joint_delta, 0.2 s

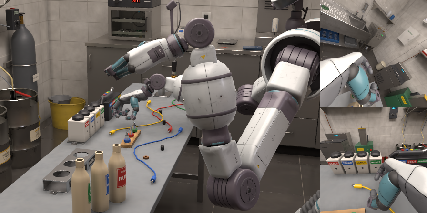R joints 68 24 -31 73 52 -55 29, 929 -131 852, 2 55 -84, 100 -2 1, 20, tips 24 30 133, 25 87 135, 8 54 93. L joints 35 48 57 131 44 -108 99, 478 661 1304, 90 -20 -39, -10 -96 27, 20, tips 24 -30 133, 25 -87 135, 9 -54 93. Torso joints 463. Base. Camera -229 1807 1586, 42 -86 -28, -89 -45 1

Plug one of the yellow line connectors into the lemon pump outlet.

R500487494495486505508501t500500500i500500500m500500500 L500500500499500501499499t500500500i500500500m500500501 B500500500
